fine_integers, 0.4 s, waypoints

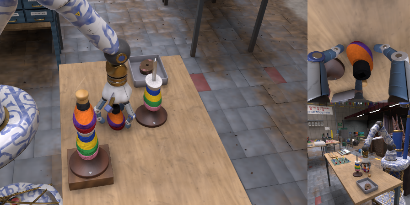R 433 -148 828, -1 0 -100, -25 97 1, 80, tips 0 -47 147, 42 24 147, -41 24 147. Base. Camera 46 -844 1610, 45 59 -67, 82 -56 6
43250,-14832,82842,3920,-31041,-70,7957,0,-4727,14689,4197,2401,14696,-4140,2373,14668,0,0,0

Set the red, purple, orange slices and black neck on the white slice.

43260,-14834,81919,3919,-31068,-34,4660,0,-3644,14699,2446,1419,14703,-3546,2137,14678,-13,-13,-1
